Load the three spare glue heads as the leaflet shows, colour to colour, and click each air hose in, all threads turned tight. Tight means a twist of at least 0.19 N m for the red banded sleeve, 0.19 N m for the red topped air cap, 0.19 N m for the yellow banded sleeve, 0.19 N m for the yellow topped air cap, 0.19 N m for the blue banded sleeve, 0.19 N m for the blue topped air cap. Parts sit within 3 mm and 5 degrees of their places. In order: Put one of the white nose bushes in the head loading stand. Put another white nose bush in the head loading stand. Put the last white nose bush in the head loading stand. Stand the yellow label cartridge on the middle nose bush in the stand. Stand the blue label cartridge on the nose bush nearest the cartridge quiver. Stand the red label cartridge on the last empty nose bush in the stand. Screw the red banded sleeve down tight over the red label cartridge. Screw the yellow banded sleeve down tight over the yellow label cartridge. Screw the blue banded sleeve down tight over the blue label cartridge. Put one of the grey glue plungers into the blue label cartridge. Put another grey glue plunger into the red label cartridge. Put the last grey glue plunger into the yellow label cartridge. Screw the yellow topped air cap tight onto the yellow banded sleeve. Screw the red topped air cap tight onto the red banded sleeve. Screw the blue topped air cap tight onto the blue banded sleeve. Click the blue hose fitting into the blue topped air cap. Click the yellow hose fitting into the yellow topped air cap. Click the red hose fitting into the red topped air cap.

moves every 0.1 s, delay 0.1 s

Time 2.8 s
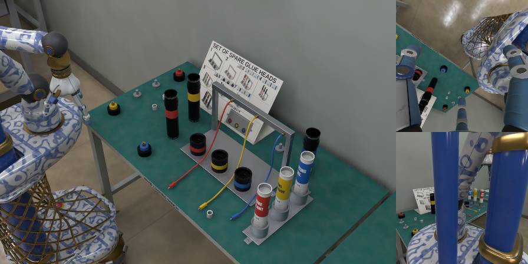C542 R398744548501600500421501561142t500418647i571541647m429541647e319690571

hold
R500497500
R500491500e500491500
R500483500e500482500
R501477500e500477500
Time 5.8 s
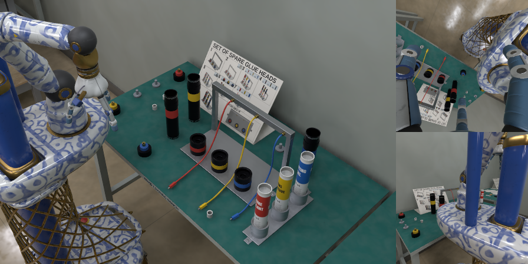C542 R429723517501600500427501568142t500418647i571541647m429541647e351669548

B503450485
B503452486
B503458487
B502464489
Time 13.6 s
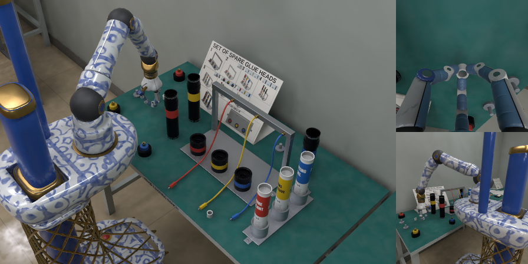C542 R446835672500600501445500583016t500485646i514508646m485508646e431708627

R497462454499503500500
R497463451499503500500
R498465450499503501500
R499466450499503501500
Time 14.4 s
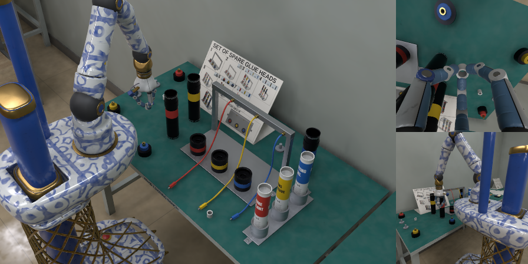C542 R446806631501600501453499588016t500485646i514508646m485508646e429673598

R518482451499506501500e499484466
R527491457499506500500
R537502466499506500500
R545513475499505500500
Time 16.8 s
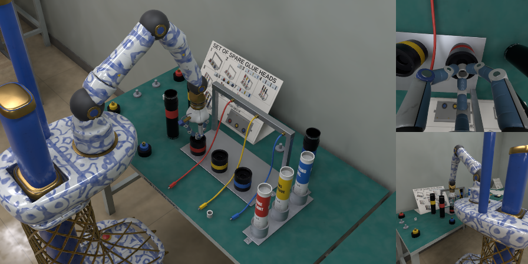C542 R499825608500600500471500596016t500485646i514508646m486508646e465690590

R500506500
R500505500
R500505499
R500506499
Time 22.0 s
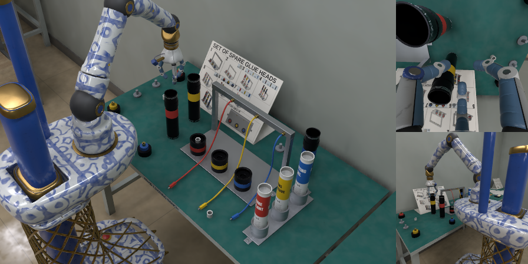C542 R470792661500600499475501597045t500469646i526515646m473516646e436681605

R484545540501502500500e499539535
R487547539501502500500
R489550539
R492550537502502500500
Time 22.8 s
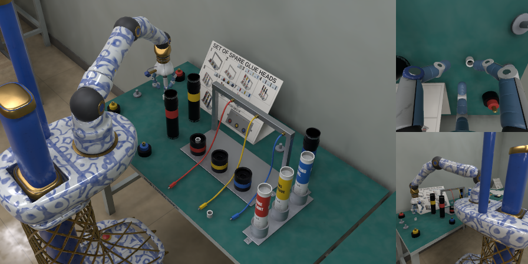C542 R458831693500600499481501598045t500469646i526515646m473516646e435721631

R500512508501500500500
R501504503
hold
hold
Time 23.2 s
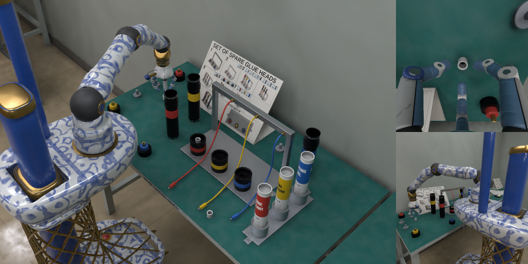C542 R458838697500600500482500598045t500469646i526515646m473516646e435730633

hold
hold
R499503500t500503500i497498500m502499500
R499506500t500505500i496498500m504498500
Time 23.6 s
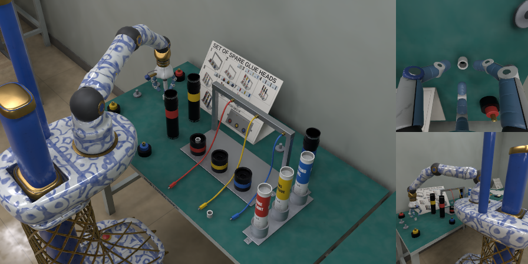C542 R458838697500600500482500598045t500469646i526515646m473516646e435730633

R499511500i496497500
R499514500t500505500i496497500m504498500
R499512500t500505500i496498500m504498500
R500507500t500505500i496498500m503498500
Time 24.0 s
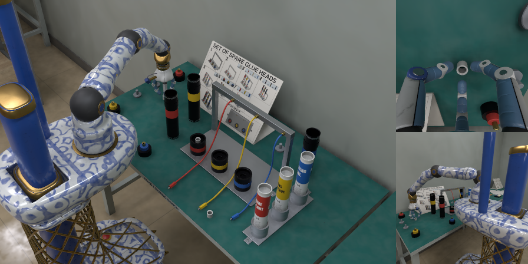C542 R457843697500600500482500598035t500475646i522512647m478513646e435733633

R500504500t500505500i496498500m504498500
R500502500t500505500i496498500m503498500
Rt500505500i496497500m503498500
Rt500505500i496497500m504497500
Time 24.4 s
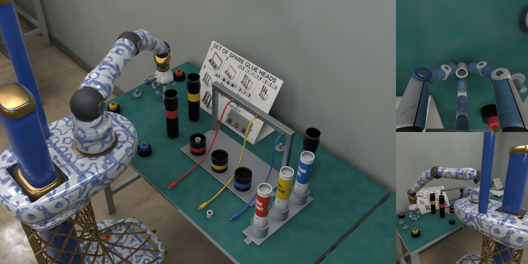C542 R457844697500600500482500598024t500482646i517510647m482511646e435735633

Rt500505500i496497500
Rt500502500i495498500m504498500
R500498500t500503499i496498498m503498499
R500494499t500507497i491495495m508495496
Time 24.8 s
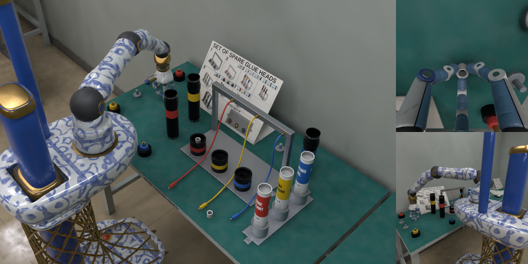C542 R457844697500600500482500598018t500484647i515508648m484510647e435735633

R501488497t500511494i487492491m513492492
R503477492500501500500i487492492m514492492
R505466486500502500500m513493493
R508455478500503500500
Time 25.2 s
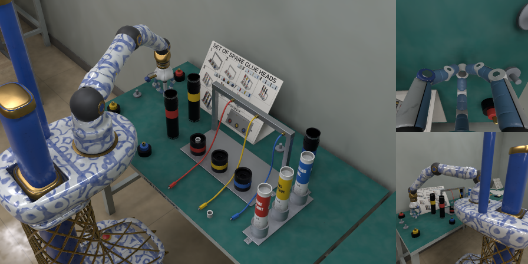C542 R458837695500600501483499598016t500485646i514508646m485509646e435729632

R510449472499503500500
R512447467499503500500
R513448465499504501500
R514449463499504501500e498453472
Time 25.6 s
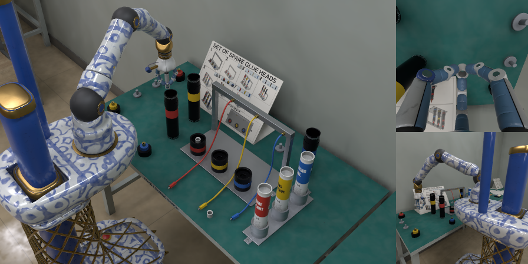C542 R463816683501600501487499599016t500485646i514508646m485509646e436706625

R514451462499504500500
R515453460499504500500
R518455457498505501500
R521461454498505501500
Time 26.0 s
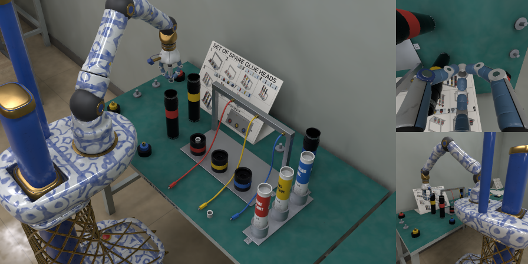C542 R470795666501600502493498600016t500485646i514507646m485509646e435686611

R522468452499505500500
R525477448499505500500
R528487447499504501500
R531498446499504501500
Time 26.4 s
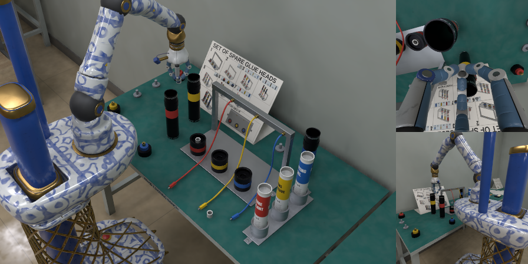C542 R480783646501600501500499600016t500485646i514507646m485509646e436674596

R531507446499504500500
R531515448
R531520450499502500500
R531524451
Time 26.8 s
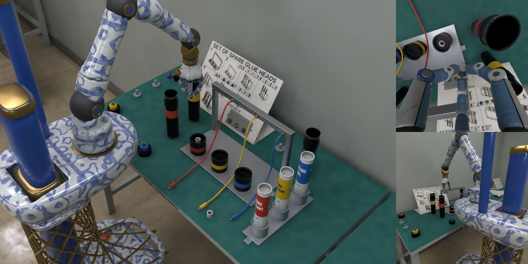C542 R494787624500600501505499600016t500485646i514507646m485509646e442672587

R531526451499501500500
R530529453
R529532454500501499500
R528535458e532521491
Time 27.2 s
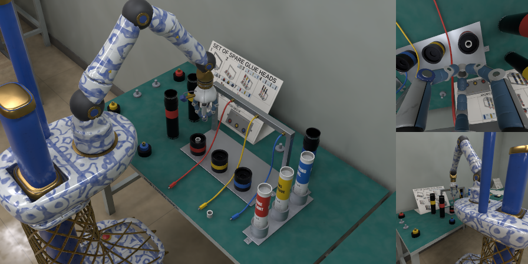C542 R508799603500600500506500600016t500485646i514507646m485509646e454676583

R526538461
R522538467
R517535475
R510527484
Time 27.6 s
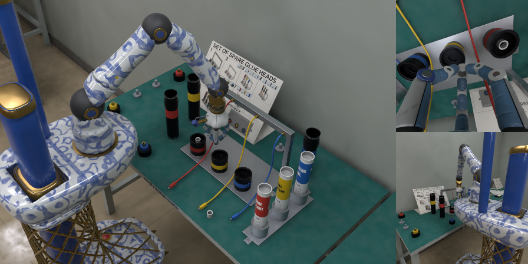C542 R519815588500600500507500600016t500485646i514507646m485509646e468687578

R505518492
R502509497
hold
Ri488493494m512492493
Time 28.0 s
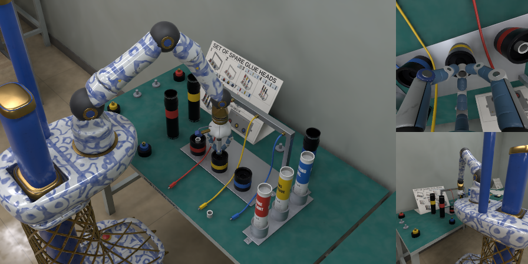C542 R521822584500600500507500600016t500485646i514507646m485509646e474693576

hold
hold
R501501499
R502502498
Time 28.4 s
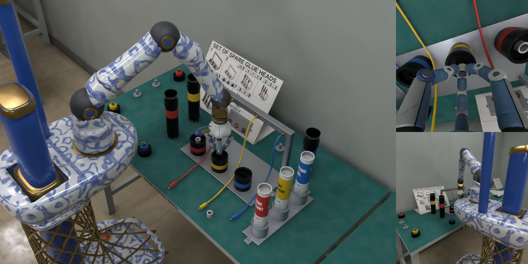C542 R521822585501600500507500600016t500485646i514508646m485509646e474693576

R502504498
R501505499
R500505500
R500506500
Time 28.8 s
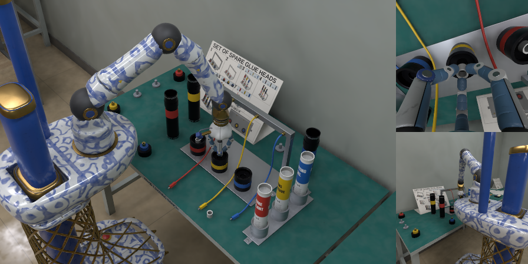C542 R522824584501600500507500600016t500485646i514508646m485509646e475694576

R500506500
R500506500
R500505500
R500505500
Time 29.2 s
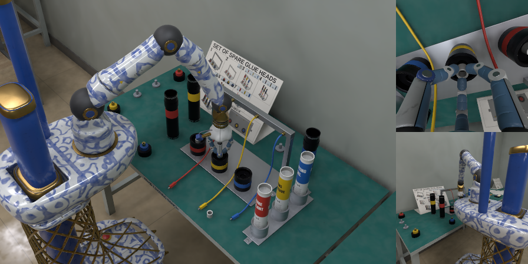C542 R522827584501600500507500600016t500485646i514508646m485509646e477696576

R499506500
R499506500
R500506500
R500505500
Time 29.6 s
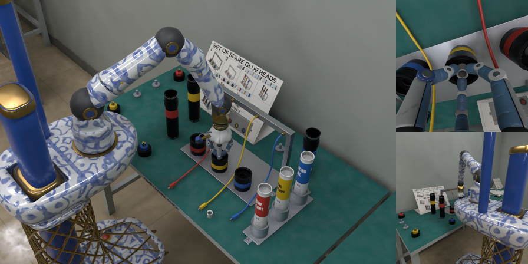C542 R521829584500600500507500600016t500485646i514508646m485509646e478698577

R500505500
R500505500
R500499500
R500499500
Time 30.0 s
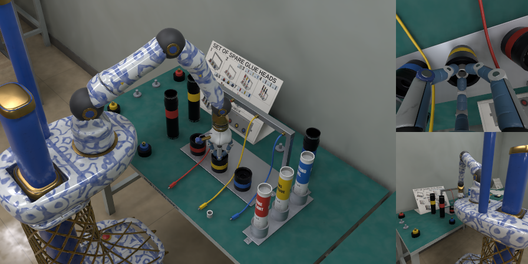C542 R522830584501600501507499600016t500485646i514507646m485508645e479699576

hold
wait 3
Rt500508496i491495495m508495496
Rt500502499i497499499m502498499
Rt500499500i501500500m499500500
